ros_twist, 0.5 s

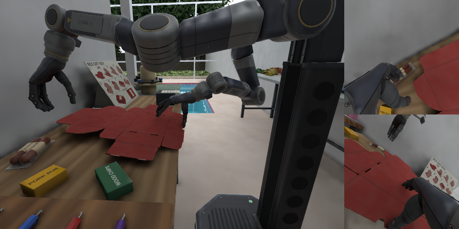R 372 -44 812, 37 -1 -93, 93 -5 37, 96, tips 14 -12 123, 21 106 124, 4 106 125, -13 107 122, -28 104 102. L 707 141 930, -22 -4 -97, -96 -17 23, 57, tips 15 -11 125, 21 -82 126, 4 -83 125, -12 -83 122, -27 -85 109. Base. Camera 318 649 1064, 7 -95 -32, -100 -7 -1

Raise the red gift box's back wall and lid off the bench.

right_twist: {linear: {x: 0.000, y: 0.000, z: 0.000}, angular: {x: 0.00, y: 0.00, z: 0.00}}
right_gripper: {position: 0.096}
right_thumb: {thumb_x: 0.000, thumb_y: 0.000, thumb_z: 0.000}
right_index: {index_x: 0.000, index_y: 0.000, index_z: 0.000}
right_middle: {middle_x: 0.000, middle_y: 0.000, middle_z: 0.000}
right_ring: {ring_x: 0.000, ring_y: 0.000, ring_z: 0.000}
right_little: {little_x: 0.000, little_y: 0.000, little_z: 0.000}
left_twist: {linear: {x: 0.000, y: 0.000, z: 0.000}, angular: {x: 0.00, y: 0.00, z: 0.00}}
left_gripper: {position: 0.058}
left_thumb: {thumb_x: 0.000, thumb_y: 0.000, thumb_z: 0.000}
left_index: {index_x: 0.000, index_y: 0.000, index_z: 0.000}
left_middle: {middle_x: 0.000, middle_y: 0.000, middle_z: 0.000}
left_ring: {ring_x: 0.000, ring_y: 0.000, ring_z: 0.000}
left_little: {little_x: 0.000, little_y: 0.000, little_z: 0.000}
cmd_vel: {linear: {x: 0.000, y: 0.000}, angular: {z: 0.000}}
